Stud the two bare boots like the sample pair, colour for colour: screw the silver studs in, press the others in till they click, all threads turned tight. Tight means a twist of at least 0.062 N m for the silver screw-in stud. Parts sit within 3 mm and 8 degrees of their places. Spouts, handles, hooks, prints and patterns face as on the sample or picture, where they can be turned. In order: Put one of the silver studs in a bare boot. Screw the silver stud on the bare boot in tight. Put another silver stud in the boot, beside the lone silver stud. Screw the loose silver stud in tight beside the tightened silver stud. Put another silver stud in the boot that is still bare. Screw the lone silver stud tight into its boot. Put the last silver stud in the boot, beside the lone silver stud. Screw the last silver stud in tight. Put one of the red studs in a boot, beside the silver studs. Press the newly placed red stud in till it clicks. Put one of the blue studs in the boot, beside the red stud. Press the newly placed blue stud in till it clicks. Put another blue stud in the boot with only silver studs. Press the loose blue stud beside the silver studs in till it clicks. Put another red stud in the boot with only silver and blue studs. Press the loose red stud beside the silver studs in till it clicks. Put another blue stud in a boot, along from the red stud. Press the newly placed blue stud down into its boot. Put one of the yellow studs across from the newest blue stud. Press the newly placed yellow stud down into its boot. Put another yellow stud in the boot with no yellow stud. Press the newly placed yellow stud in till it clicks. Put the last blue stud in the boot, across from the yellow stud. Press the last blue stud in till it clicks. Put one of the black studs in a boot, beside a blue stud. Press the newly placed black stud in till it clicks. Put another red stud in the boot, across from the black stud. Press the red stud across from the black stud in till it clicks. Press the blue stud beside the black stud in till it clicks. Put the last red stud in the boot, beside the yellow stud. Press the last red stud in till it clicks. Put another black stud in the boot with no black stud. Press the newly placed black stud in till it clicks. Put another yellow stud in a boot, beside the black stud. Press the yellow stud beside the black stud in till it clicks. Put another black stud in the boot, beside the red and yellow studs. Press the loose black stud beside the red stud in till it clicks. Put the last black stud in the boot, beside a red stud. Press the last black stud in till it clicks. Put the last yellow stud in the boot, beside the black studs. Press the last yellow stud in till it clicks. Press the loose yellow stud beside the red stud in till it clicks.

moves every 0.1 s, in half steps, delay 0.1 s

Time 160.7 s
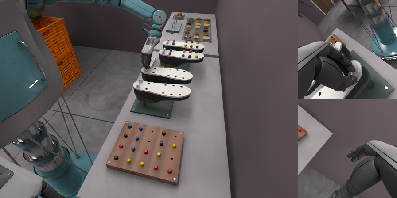C543 R451587273500600500594500466096t515488623i521606624m504606625e379579245 L497616439500600499557501582007t517465624i524443625m507442625e452541461

L500504500503616499500t498486495e550510445
L500504500503616499500t497491497i500502499m499505498
L500502500503614499500t497496499i500499500m500503499
L501502498502604501500
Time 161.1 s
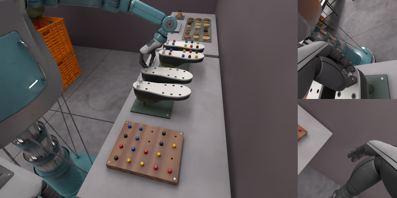C543 R451587273500600500594500466096t515488623i521606624m504606625e379579245 L497616440500600499597500523008t516466624i524443625m506442625e459542454

L501502498502584501500
L501502498503550499500t498494498i500501500
hold
hold
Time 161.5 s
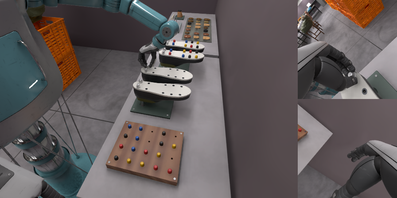C543 R451587273500600500594500466096t515488623i521606624m504606625e379579245 L497616439499600500594500466010t516466624i524442625m507442625e460542452

hold
Lt499497499m500502499
Lt500501500i500499500m500501500
Lm500499500
Lt500502500i500498500m500498500
Lt499502500i500497500m500497500
Lt500503500i500496500m500497500
